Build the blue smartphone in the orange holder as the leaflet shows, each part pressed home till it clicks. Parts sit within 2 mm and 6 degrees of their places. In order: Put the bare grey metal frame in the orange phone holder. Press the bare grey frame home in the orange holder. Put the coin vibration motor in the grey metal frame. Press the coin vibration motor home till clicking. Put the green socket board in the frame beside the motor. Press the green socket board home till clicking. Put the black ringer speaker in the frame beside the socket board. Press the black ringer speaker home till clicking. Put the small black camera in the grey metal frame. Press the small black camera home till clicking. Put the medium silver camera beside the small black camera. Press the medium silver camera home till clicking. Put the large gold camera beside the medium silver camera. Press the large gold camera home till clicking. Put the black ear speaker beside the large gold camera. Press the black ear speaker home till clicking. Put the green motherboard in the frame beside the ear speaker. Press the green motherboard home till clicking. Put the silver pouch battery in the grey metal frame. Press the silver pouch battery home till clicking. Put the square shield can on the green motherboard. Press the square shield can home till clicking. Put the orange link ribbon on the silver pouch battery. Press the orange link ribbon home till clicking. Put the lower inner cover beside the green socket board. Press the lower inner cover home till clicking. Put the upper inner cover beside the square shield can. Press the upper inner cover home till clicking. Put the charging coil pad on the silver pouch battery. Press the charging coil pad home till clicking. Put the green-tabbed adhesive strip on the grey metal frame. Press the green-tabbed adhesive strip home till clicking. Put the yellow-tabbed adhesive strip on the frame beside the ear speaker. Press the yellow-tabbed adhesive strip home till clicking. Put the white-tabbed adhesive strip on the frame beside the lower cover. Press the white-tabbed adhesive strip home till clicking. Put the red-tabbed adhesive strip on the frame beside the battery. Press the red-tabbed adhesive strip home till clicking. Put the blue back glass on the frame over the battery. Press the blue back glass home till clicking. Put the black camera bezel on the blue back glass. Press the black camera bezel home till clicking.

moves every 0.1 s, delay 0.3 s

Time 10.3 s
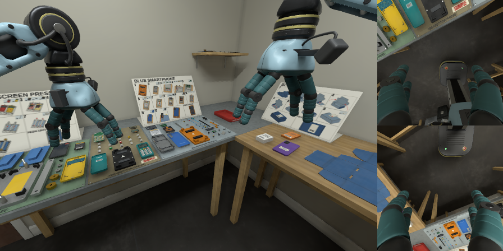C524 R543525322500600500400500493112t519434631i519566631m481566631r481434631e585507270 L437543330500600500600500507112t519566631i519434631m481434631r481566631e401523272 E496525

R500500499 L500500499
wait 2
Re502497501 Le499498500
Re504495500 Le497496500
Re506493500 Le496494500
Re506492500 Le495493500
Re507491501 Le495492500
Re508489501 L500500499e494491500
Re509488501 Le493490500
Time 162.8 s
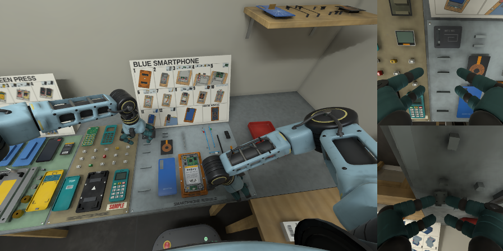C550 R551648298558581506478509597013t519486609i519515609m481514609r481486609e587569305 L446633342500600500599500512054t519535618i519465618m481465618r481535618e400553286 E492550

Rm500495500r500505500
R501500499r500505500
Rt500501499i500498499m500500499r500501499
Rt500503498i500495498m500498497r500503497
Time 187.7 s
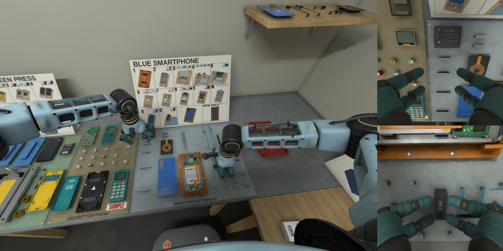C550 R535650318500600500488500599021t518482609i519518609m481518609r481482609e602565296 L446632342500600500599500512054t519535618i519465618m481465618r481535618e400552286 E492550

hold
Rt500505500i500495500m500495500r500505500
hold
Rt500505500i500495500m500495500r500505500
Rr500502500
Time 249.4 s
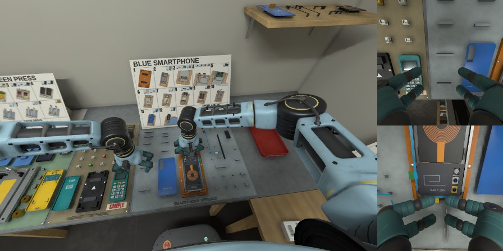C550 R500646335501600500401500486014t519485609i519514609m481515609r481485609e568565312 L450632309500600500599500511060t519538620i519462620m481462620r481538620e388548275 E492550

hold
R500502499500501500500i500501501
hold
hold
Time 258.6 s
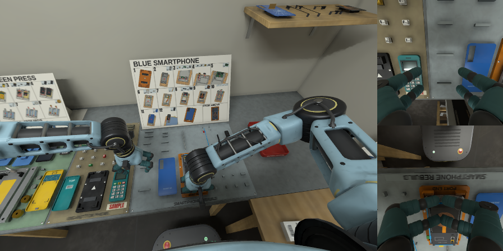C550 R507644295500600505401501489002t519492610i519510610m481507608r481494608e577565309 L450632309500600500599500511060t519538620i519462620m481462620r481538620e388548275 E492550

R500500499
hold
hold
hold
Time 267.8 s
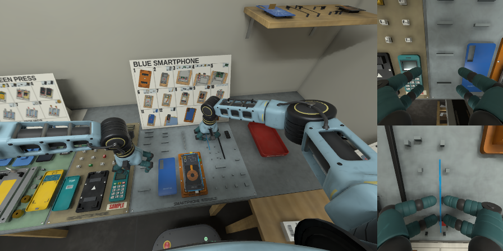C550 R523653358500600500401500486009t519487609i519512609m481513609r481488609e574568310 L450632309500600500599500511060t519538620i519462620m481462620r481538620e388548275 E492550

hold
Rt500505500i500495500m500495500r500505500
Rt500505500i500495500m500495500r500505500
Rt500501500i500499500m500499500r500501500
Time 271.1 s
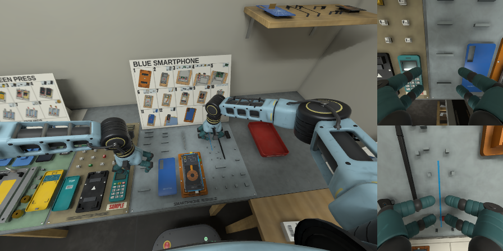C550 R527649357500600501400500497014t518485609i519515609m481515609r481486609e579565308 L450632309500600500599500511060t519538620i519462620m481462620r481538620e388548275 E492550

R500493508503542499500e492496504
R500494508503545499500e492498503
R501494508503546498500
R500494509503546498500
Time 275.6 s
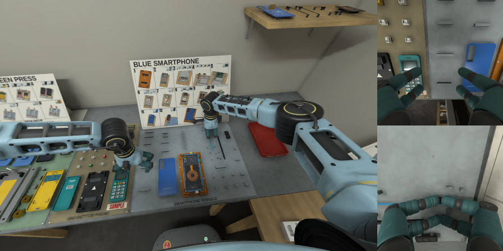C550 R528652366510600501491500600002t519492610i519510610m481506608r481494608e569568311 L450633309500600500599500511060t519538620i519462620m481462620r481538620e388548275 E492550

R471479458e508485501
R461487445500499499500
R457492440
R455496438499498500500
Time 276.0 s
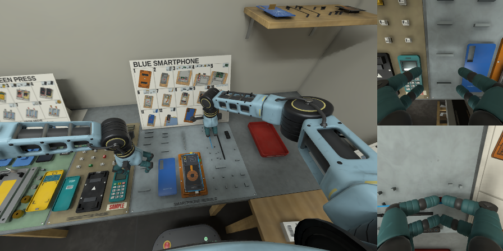C550 R525645361510600502491499600002t519492609i519510610m481506608r481494608e573563311 L450632309500600500599500511060t519538620i519462620m481462620r481538620e388548275 E492550

R455497438
R458497441e480501503
R462498446499499500500e477502503
R470500457e479503502
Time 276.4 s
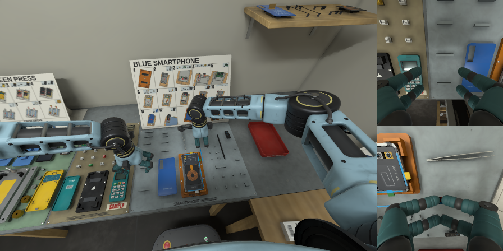C550 R512642344511599502490499600002t519492609i519510610m481506608r481494608e572562311 L450632309500600500599500511060t519538620i519462620m481462620r481538620e388548275 E492550

R478503468e483505501
R488506481e490505500
R495508490t500502498i500494495e493504500
hold
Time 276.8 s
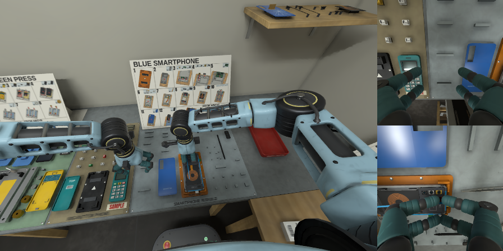C550 R498642324511599502489499599002t519492609i519510610m481506608r481494608e563563313 L450632309500600500599500511060t519538620i519462620m481462620r481538620e389548275 E492550

hold
hold
hold
hold
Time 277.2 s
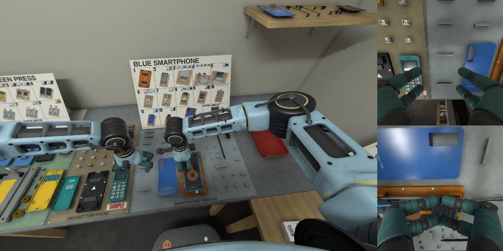C550 R495644321511599501489500599002t519491609i519510610m481506608r481494608e561564312 L450632309500600500599500511060t519538620i519462620m481462620r481538620e388548275 E492550

hold
hold
R500504499500499501500
R500507499
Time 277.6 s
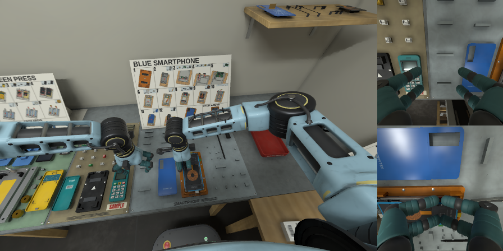C550 R495644321511599501489500599002t519491609i519509609m481506608r481494608e562564312 L450632309500600500599500511060t519538620i519462620m481462620r481538620e388548275 E492550

R500508499500499501500
R500505499
R500503499
hold
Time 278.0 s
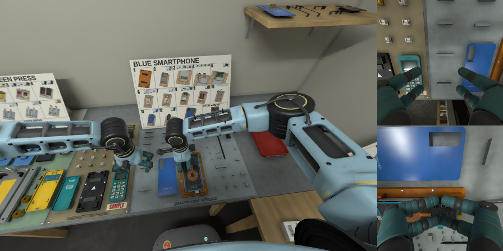C550 R495645321510600501488500599002t519491609i519509609m481506608r481494608e561565312 L450632309500600500599500511060t519538620i519462620m481462620r481538620e388548275 E492550

hold
hold
hold
Rt500502499i500497498m500499499r500501499
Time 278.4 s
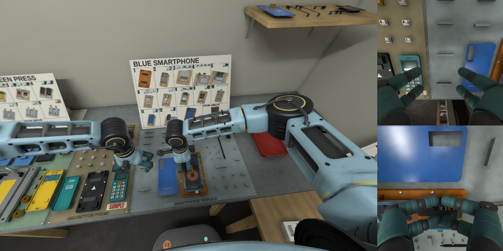C550 R495646321509600501487500599002t519491609i519509609m481506608r481494608e561565312 L450632309500600500599500511060t519538620i519462620m481462620r481538620e388548275 E492550

Rt500501500i500499500m500499500r500499500
Rt500498500i500502500m500502500r500498500
Rt500495500i500505500m500505500r500496500
Rt500494500i500506500m500507500r500494500
Ri500504500
Rm500504501r500496501
hold
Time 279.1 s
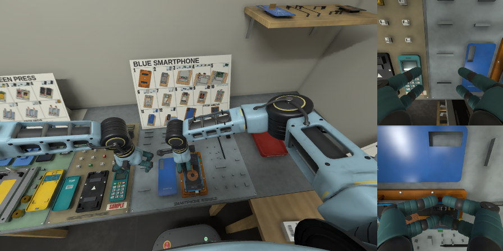C550 R495646321509600501488500599010t519487610i519513609m481510608r481490608e561565312 L450632309500600500599500511060t519538620i519462620m481462620r481538620e388548275 E492550

hold
R501499499r500499500
R501497499
R501493500
R501493500
R501495499
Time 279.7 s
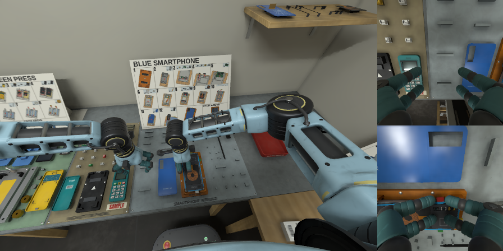C550 R495646321509600501488500599014t519485610i519515609m481514609r481486609e561565312 L450632309500600500599500511060t519538620i519462620m481462620r481538620e388548275 E492550

hold
hold
hold
R496499498500500501500
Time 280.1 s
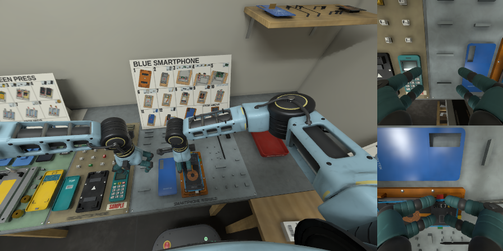C550 R495644321509600501487500599014t519485610i519515609m481514609r481486609e562564312 L450632309500600500599500511060t519538620i519462620m481462620r481538620e388548275 E492550

R489499495500500503500
R479500490499500505500
R472501487499501507500
R472504487499501506500
R477507489500501505500
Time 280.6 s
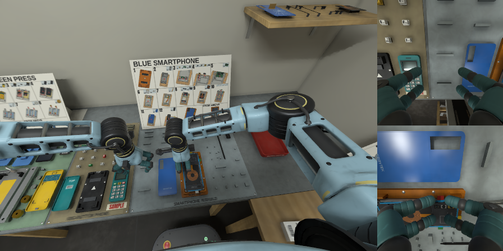C550 R493644320508600501488500599014t519485610i519515609m481514609r481486609e560565312 L450632309500600500599500511060t519538620i519462620m481462620r481538620e388548275 E492550

R485511492500500502500 Lt500504499
R493514494 L505496501501500500500t500506499
Lt500508499
R500509497 Lt500510499
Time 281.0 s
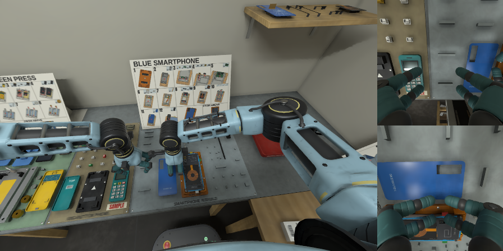C550 R484645317497600500489500599014t519485610i519515609m481514609r481486609e559568312 L449633309500600499599500512055t519533621i519462620m481462620r481538620e388548274 E492550

R501507497 Lt500511498
R502506497 L505493501t500511498
R503506497 Lt500512498
R503507497 Lt500511498
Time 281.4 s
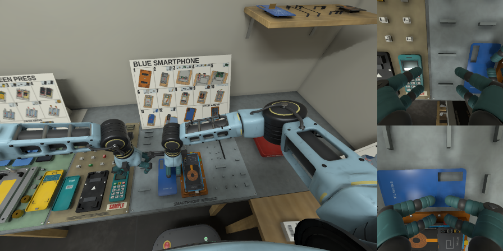C550 R483647317492600499490500599014t519485610i519515609m481514609r481486609e560569311 L449634309499600499599501512055t519533621i519462620m481462620r481538620e388548275 E492550

R503507497 Lt500511498
R503507497
R503507497 Lt500510498
hold
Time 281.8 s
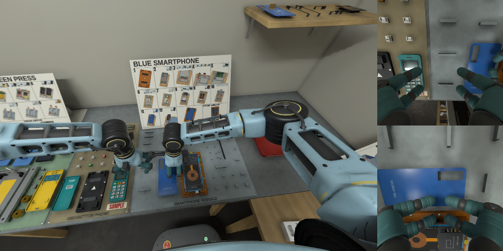C550 R483647317492600499490500599014t519485610i519515609m481514609r481486609e561569311 L449634309498600499599502512059t519537620i519462620m481462620r481538620e389548275 E492550

hold
R501507497
R500507497 Lt500508498
hold
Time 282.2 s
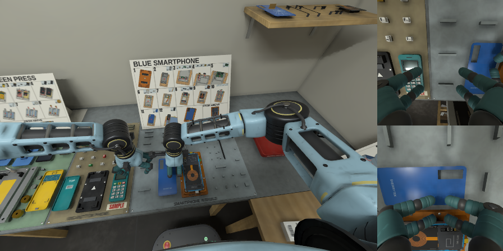C550 R484647317492600499489500599014t519485610i519515609m481514609r481486609e561569311 L449634309497600499599503512061t519539620i519462620m481462620r481538620e389548276 E492550

R499506497
R498504496
R498499496e478493502
R499493496e482492502 Lt500508499
R499493497e481492502 Lt500507499
hold
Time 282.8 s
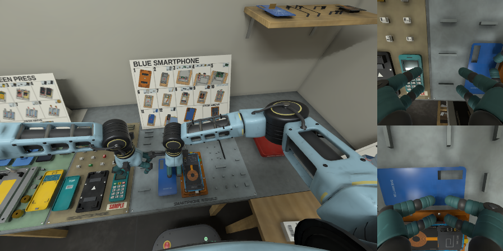C550 R484647317492600499490500599014t519485610i519515609m481514609r481486609e561569311 L449634309498600499599502512061t519539620i519462620m481462620r481538620e389548275 E492550

hold
hold
Lt500505499
R500503498
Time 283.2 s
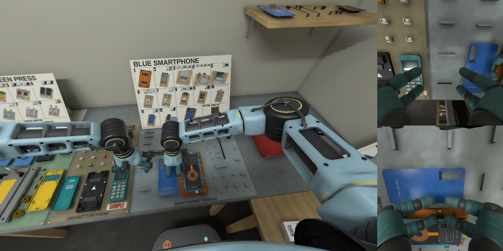C550 R483644316494600499489500599014t519485610i519515609m481514609r481486609e560567312 L449633309500600500599500512062t519540620i519462620m481462620r481538620e388548275 E492550

R499507498
R498511498
R499514498 Lt500504499
R500515498
R502514498
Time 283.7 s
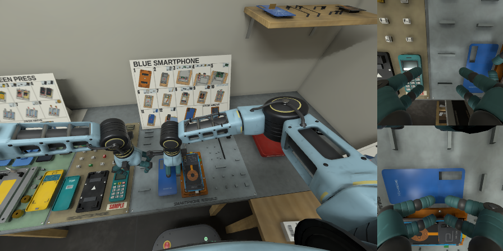C550 R483645316494600500489500599014t519485610i519515609m481514609r481486609e559567312 L449633309500600499599500513062t519540620i519462620m481462620r481538620e388548275 E492550

R503511498
R504509499
R505508499 Lt500506498
R505508499
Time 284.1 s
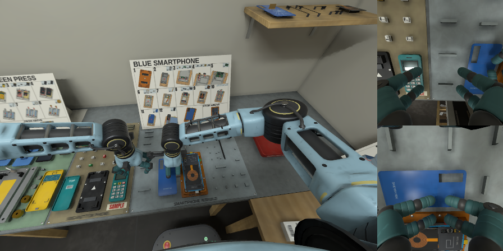C550 R483647316492600500488499599014t519485610i519515609m481514609r481486609e560568312 L449634309498600498599502513060t519537620i519462620m481462620r481538620e389548276 E492550

R505507499 Lt500507498
hold
Lt500508499
Lt500508499
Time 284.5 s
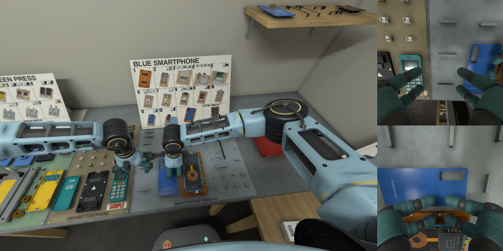C550 R483647316492600500488499599014t519485610i519515609m481514609r481486609e560569312 L449634309498600498599502513059t519536620i519462620m481462620r481538620e389548276 E492550

R501506500
R500506500 Lt500508499
R499505500
R499504500
R498502500
R498496500
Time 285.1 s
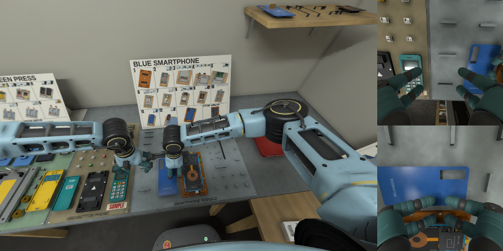C550 R484647316493600501487498599014t519485610i519515609m481514609r481486609e560569312 L449634309498600498599502514060t519538620i519462620m481462620r481538620e389548276 E492550

R499491500
R499491500
hold
Lt500505499
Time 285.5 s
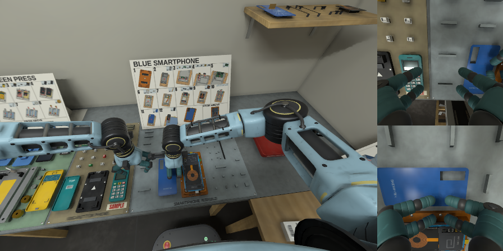C550 R483647316493600501487498599014t519485610i519515609m481514609r481486609e560568312 L449633309499600499599501514061t519539620i519462620m481462620r481538620e388548275 E492550

hold
hold
R504501497 Lt500504499
R507501492
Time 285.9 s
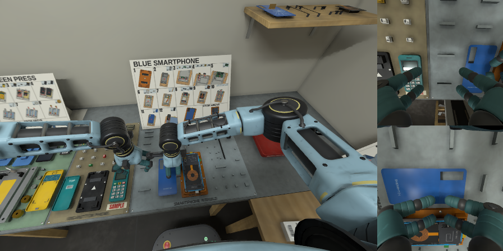C550 R483644316496600502487498599014t519485610i519515609m481514609r481486609e559567312 L449633310501600499599500514062t519540620i519462620m481462620r481538620e388548275 E492550

R513502485
R516503480
R516502481 Lt500501500
R512501485 Lt500499500
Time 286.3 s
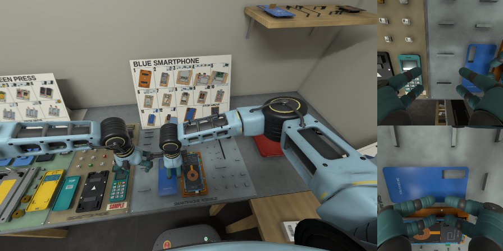C550 R485645314498600501488499599014t519485610i519515609m481514609r481486609e559567312 L450632309500600500599500512062t519539620i519462620m481462620r481538620e388548275 E492550

R507503491
R504504496 Lr500501500
R502505498
R501504499
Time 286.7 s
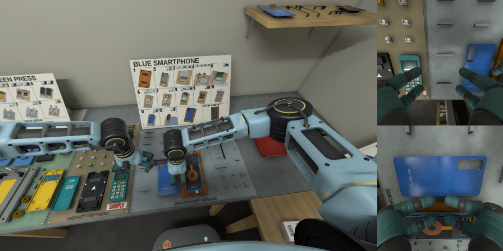C550 R489645309499600500489500599014t519485610i519515609m481514609r481486609e562568312 L450632309500600500599500512061t519539620i519462620m481462620r481537620e388548275 E492550

Lr500502500
hold
R500501501
R500501502e495497501
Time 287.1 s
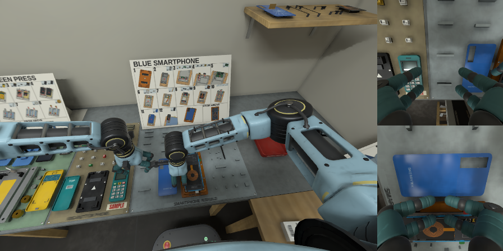C550 R489646308499600500489500599014t519485610i519515609m481514609r481486609e563568312 L450632309500600500599500512061t519539620i519462620m481462620r481537620e388548275 E492550

R500501503 Lr500503499
Rm500501501
R500501502
Rm500502501r500499501 Lr500504499
R500503501 Lr500504500
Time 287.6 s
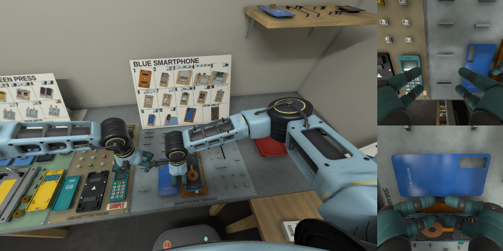C550 R489647309499600500488500599014t519485610i519515609m481514609r481486609e563567312 L450632309500600500599500512061t519539620i519462620m481462620r481537620e388548275 E492550

R501506500
R501508500
R501510500
Rm500502502
Rm500502503r500499503
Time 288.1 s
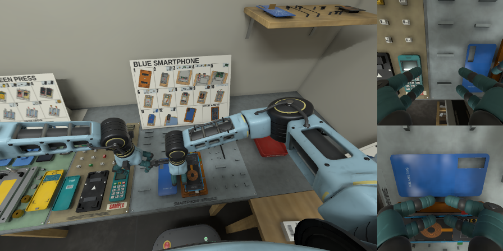C550 R489647310498600500488500599014t519485610i519515609m481514608r481485608e563568312 L450633309500600500599500512061t519539620i519462620m481462620r481538620e388548275 E492550

Rm500502504
R501507500m500502505r500499505 Lr500504499
R501499500
R501490500
R500484500m500503505r500499505
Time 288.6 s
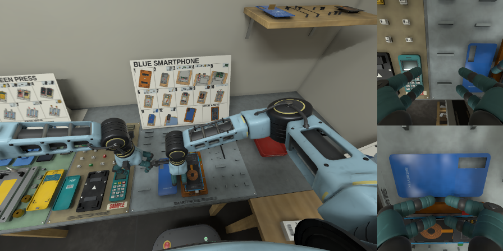C550 R489647310498600500488500599014t519485610i519515609m481514607r481485607e563568312 L450633310500600500599500512061t519539620i519462620m481462620r481538621e388548276 E492550

R500481500m500502502r500500502
R501486498m500499499r500501499 Lr500499500
Rm500498498r500501498
Rm500498498r500500498
